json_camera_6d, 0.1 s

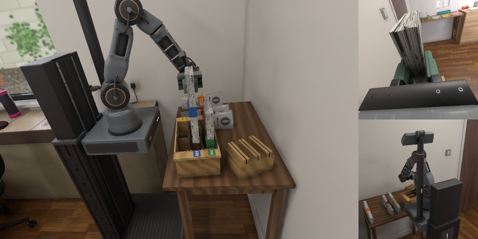R 41 -118 719, -2 49 -87, -99 10 8, 27. Base. Camera 606, -12 -87 -49
{"arm": {"position": [0.041, -0.118, 0.719], "rotation": [-0.125, -0.867, -0.482, -0.992, 0.098, 0.081], "gripper": 0.027}, "base": [0.000, 0.000, 0.000]}

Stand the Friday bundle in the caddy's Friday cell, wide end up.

{"arm": {"position": [0.042, -0.103, 0.727], "rotation": [-0.124, -0.868, -0.481, -0.992, 0.097, 0.080], "gripper": 0.021}, "base": [0.000, 0.000, 0.000]}
